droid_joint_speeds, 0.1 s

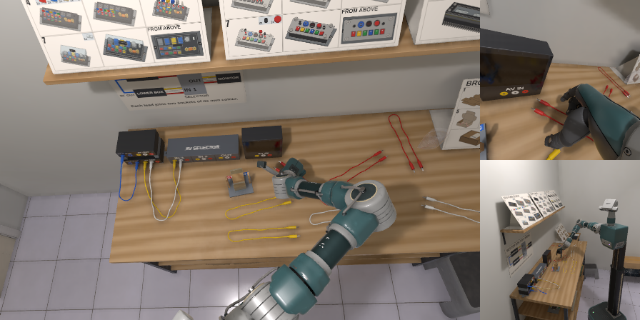R joints -2 90 -41 104 25 -53 136, 387 -546 88, 24 4 -97, 20 -98 1, 54, tips 15 -1 125, 15 94 126, 6 43 74, -10 40 66, -21 39 59. Torso joints 854. Base. Camera 58 -184 1276, 37 -20 -91, -65 -76 -10

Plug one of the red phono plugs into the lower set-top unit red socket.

[0.07, -0.23, 0.03, -0.25, -0.01, 0.00, -0.25, 0.43, 0.000, 0.000, 0.000, 0.000, 0.000, 0.000, 0.000, 0.000, 0.000, 0.000, 0.000, 0.000, 0.000, 0.000, 0.000, 0.000, 0.000, 0.000, 0.00]
